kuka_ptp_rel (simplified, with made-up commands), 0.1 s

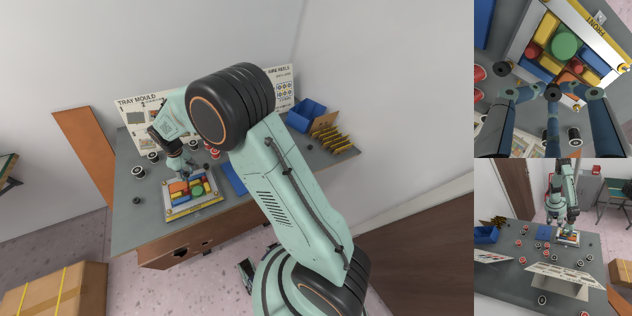R joints -25 34 92 -5 48 -66, 477 225 926, 0 -2 -100, -8 100 -2, 24, tips 0 -20 146, 17 10 146, -18 10 146. Torso joints 278. Base. Head -25 52. Camera 41 178 1521, 56 -26 -79, -42 -91 0

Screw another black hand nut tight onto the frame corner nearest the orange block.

PTP_REL {A1 -1.56, A2 1.98, A3 -3.22, A4 -0.08, A5 1.07, A6 -9.08}
GRIP(9.5)
